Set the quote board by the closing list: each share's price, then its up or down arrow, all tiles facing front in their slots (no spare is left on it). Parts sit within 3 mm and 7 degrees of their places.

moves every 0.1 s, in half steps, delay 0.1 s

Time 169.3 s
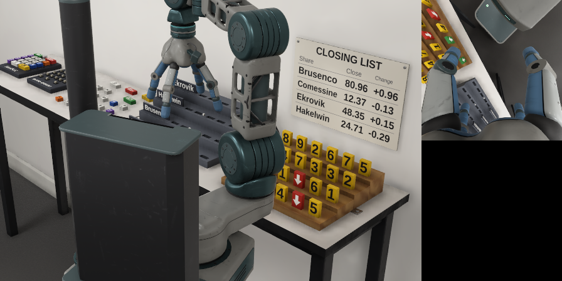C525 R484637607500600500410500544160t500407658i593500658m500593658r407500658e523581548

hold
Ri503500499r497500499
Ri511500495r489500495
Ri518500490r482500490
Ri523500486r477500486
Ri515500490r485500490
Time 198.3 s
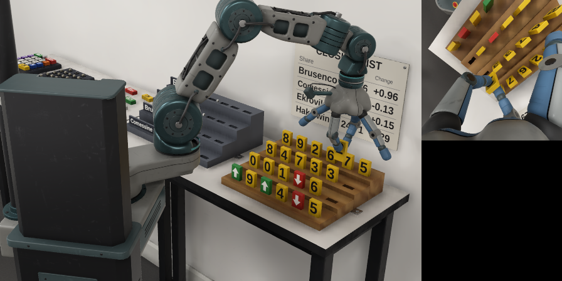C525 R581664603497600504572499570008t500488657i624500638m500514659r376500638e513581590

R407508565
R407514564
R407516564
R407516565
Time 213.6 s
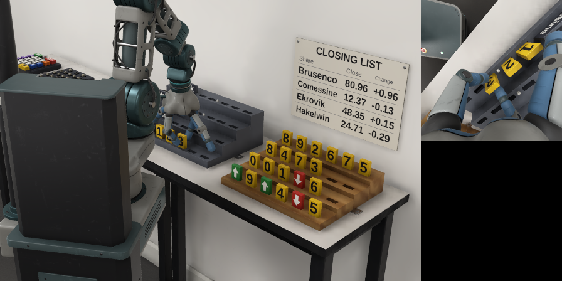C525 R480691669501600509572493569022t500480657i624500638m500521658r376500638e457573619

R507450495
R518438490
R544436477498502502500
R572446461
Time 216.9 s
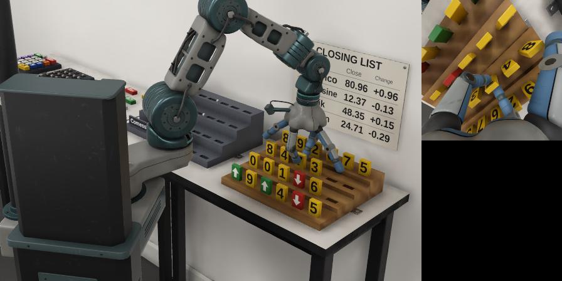C525 R562685625496600504572500569010t500485658i624500638m500514658r376500638e507581603

Rt500503499m500491497
Rt500505497m500491495
R500500498t500506497m500494496
hold
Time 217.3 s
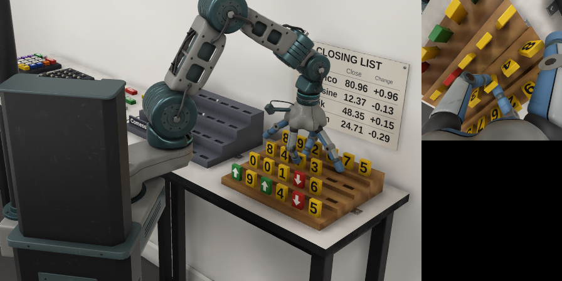C525 R562685626496600504572500569008t500485658i624500638m500512659r376500638e507581603

hold
R500500500
hold
R500492500
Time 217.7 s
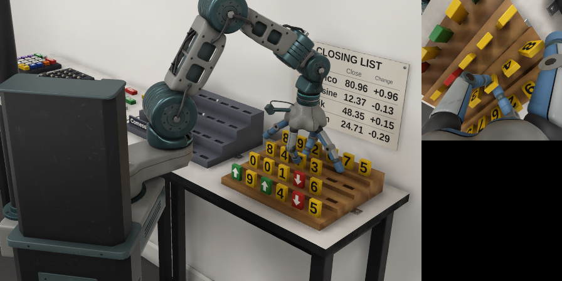C525 R562685625496600504572500569008t500486658i624500638m500513658r376500638e507581603

R500478500
R500456500
R500436500
R487426507
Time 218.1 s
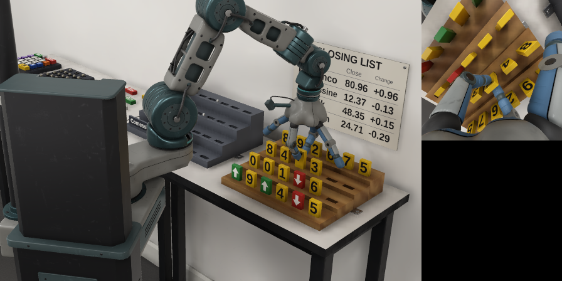C525 R562680625497600504572500570008t500486658i624500638m500513658r376500638e505580602

R467424517
R439442531
R416472541
R402500548
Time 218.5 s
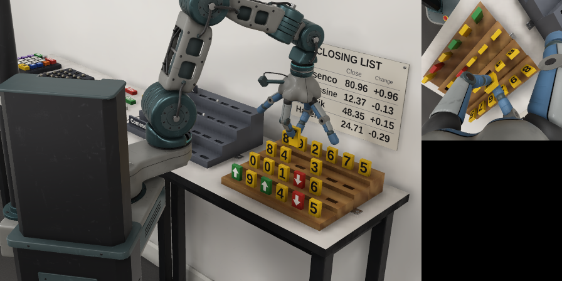C525 R555665629497600504572499569008t500486658i624500638m500513658r376500638e494575601

R400516551
R400526551
R400528551
R400528549
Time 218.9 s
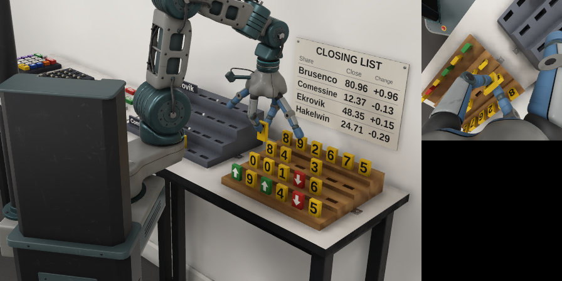C525 R534668639497600504572499569008t500486658i624500638m500513658r376500638e479573603

R400526549e454496505
R400526549
R402528548
R404528550
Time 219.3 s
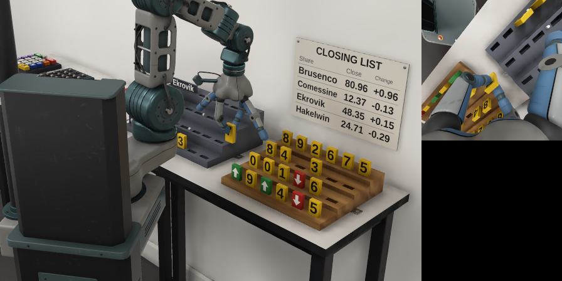C525 R512674649497600504572500569008t500486658i624500638m500513658r376500638e468572605

R407528547
R420526538
R440524528
R463524518
